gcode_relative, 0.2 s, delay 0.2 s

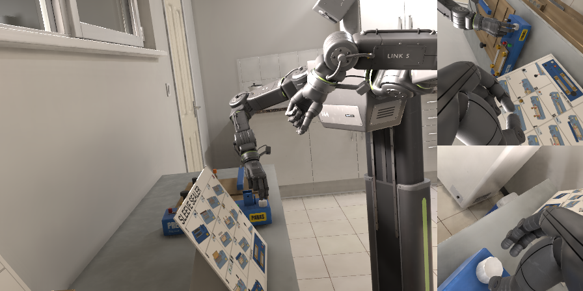R 357 -138 102, 1 2 -100, 26 97 2, 33, tips 13 17 104, 20 62 106, 5 62 106, -8 34 55, -18 32 50. L 471 269 367, 57 -2 -82, 34 92 21, 0, tips 15 -31 91, 16 -48 92, 6 -37 62, -8 -34 56, -18 -33 50. Base. Camera 1009 1031 535, -40 -90 -18, -90 42 -13

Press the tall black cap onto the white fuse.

T1 G91 G1 X0.4 Y-15.7 Z20.9 A0.0 B0.0 C-3.3 S36.2
